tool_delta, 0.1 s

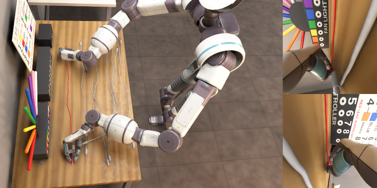R -280 1594 1279, -24 50 83, -97 -12 -21, 8, tips 19 38 153, 23 79 155, 9 54 93. L -150 1594 527, 6 50 -86, 98 13 14, 0, tips 19 -45 152, 24 -71 155, 8 -56 79. Base. Camera 1608, 13 85 52, 99 -15 0

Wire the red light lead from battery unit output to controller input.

R503499502500500500499t504501501i500499500m500500500 L502501502500500500500t504484495i503518493m500500500 B500500500
